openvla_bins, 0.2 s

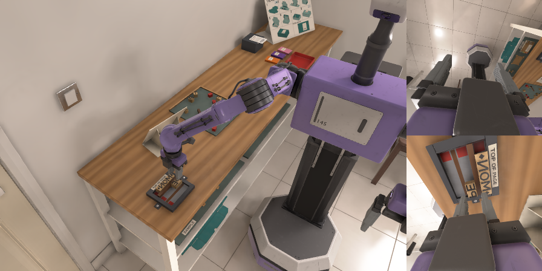R -113 151 1199, 0 71 71, -79 -44 44, 31. L 380 202 595, 0 71 71, -82 -40 40, 94. Base. Camera 1033, 0 -71 -71

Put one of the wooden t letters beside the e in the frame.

144 100 155 128 146 147 85 128 128 128 128 128 128 255 128 128 128
